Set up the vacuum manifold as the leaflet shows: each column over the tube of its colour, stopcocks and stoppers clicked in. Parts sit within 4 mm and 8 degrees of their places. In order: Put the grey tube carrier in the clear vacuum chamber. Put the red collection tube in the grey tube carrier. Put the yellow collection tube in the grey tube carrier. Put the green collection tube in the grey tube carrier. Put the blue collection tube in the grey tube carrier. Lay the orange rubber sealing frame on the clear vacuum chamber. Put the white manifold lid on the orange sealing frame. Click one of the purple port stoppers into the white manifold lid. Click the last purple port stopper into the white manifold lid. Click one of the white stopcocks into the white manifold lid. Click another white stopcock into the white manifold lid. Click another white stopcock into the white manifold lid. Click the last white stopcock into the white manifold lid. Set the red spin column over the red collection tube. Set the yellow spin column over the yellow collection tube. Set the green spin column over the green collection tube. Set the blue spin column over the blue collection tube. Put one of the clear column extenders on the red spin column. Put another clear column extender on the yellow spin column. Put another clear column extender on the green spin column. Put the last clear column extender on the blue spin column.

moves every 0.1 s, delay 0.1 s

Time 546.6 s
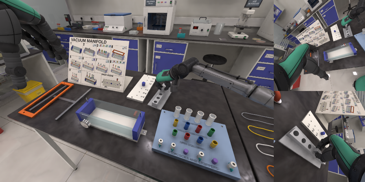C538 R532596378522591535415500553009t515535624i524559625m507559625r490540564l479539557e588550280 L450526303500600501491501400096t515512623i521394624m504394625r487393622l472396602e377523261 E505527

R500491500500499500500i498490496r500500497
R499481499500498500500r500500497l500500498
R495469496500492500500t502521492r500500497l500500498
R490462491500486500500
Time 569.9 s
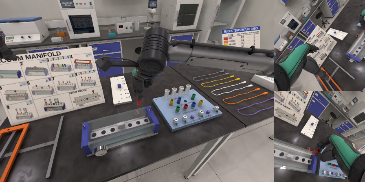C538 R495568328499600500486500599008t515535625i524558626m506558625r490542558l478541553e582527284 L416527306500600500491500400096t515512623i521394624m504394625r487393622l472396602e368533235 E505527

R448509474501499501500
R448511474
R449515475
R451518476
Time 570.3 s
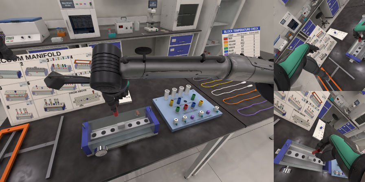C538 R473572317498600500485499599008t515535625i524558626m506558625r490542558l478541553e563527290 L416527306500600500491500400096t515512623i521394624m504394625r487393622l472396602e368533235 E505527

R458522479e458507502
R470525485e469507500
R484521492
R494511496
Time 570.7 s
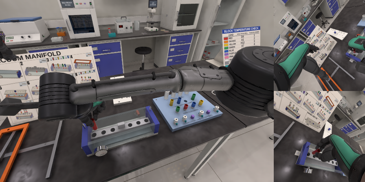C538 R456580309499600500486500599008t515535625i524558626m506558625r490542558l478541553e546529291 L416527306500600500491500400096t515512623i521394624m504394625r487393622l472396602e369533235 E505527

hold
hold
hold
R502503499500500502500
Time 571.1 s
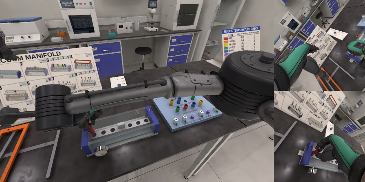C538 R454583308498600500486500599008t515535625i524558626m506558625r490542558l478541553e544530291 L416527306500600500491500400096t515512623i521394624m504394625r487393622l472396602e368533235 E505527

R504507499499500504500
R504508499
R502507500
R500509500t500509498l501501499e500511501
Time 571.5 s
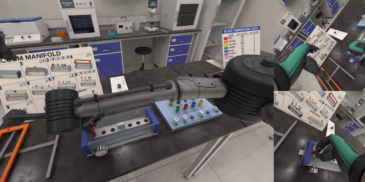C538 R455586307495600499486500599008t515535625i524558626m506558625r490542558l478541553e547532291 L415527306500600500491500400096t515512623i521394624m504394625r487393622l472396602e368533235 E505527

R500513500e499519501
R500516499e499520500
R500514500e499517499
R500509499e499512499
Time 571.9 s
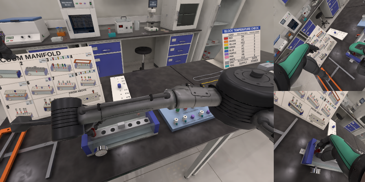C538 R455590307495600499486500599008t514535625i524558626m506558625r490542558l479542552e547538291 L416526305500600500491500400096t515512623i521394624m504394625r487393622l472396602e368533235 E505527

hold
hold
hold
R501501500t501504499i499497499m500498499
R501502500t500499500i500499500m500499500
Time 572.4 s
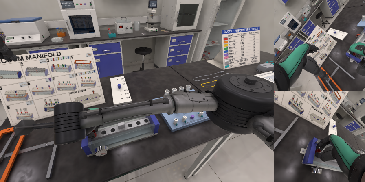C538 R455593307495600499486500599008t514535625i524558626m506558625r490542558l479542552e547541291 L416527306500600500491500400096t515512623i521394624m504394625r487393622l472396602e368533235 E505527

Ri500501500m500501500
Rt500499500i500502500m500502500
Rt500499500i500503500m500503500
Rt500498500i500503500m500503500
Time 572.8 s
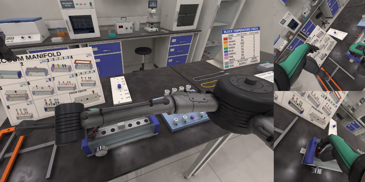C538 R456593307495600499486500599011t514533625i524560626m506559625r490542558l479542552e547542291 L416527306500600500491500400096t515512623i521394624m504394625r487393622l472396602e368533235 E505527

Rt501493499i500506499m500507500r500499502l500499502
R500496500t501495499m500505500r500498504l500500503
R501484500i499503500r500497504l500499503
R505473502500499500500r500498503l500500503
